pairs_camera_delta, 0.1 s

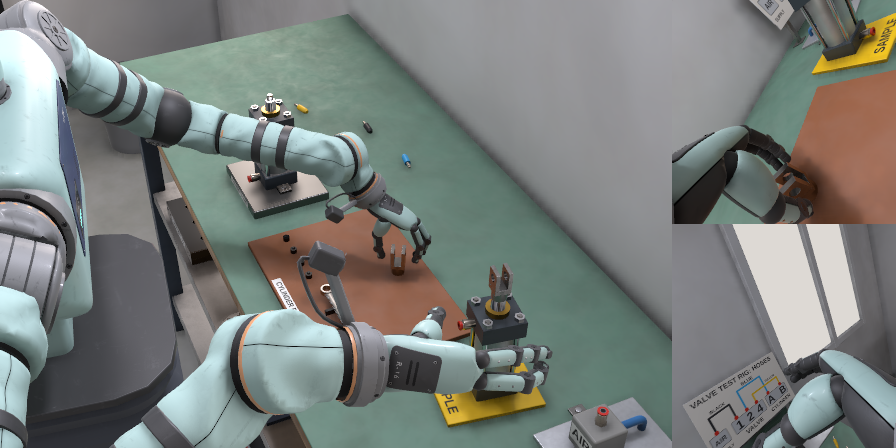R 129 96 799, 57 -16 81, 80 32 -50, 81, tips 13 -10 103, 18 89 104, 3 90 105. L 104 50 1563, 3 79 62, -99 -7 13, 44, tips 13 -11 105, 18 -67 105, 3 -68 105. Base. Camera 1066, -3 -78 -62

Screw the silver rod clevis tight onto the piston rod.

R: position x=+0 y=+0 z=+0 rotation rx=-0.1 ry=+0.0 rz=-0.1 | L: position x=+1 y=+7 z=+6 rotation rx=+0.0 ry=+0.0 rz=-0.1 grip=+1 thumb thumb_x=+0 thumb_y=+0 thumb_z=+0 index index_x=+0 index_y=+1 index_z=+0 middle middle_x=+0 middle_y=-1 middle_z=+0
